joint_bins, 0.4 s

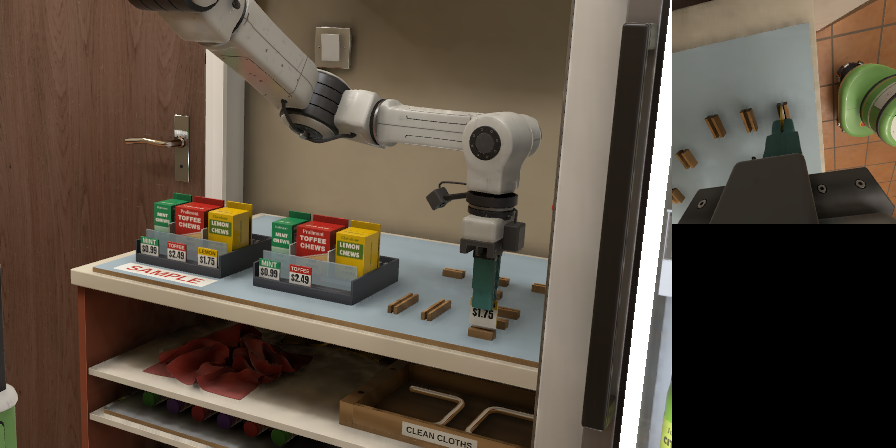R joints -2 59 94 97 -59 -90 -6, 581 -350 65, 0 0 -100, -100 0 0, 2. Torso joints 559. Base. Camera -579 -747 436, 85 47 -22, 49 -87 4

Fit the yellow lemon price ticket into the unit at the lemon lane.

104 143 122 158 113 112 128 0 129 128 128 128
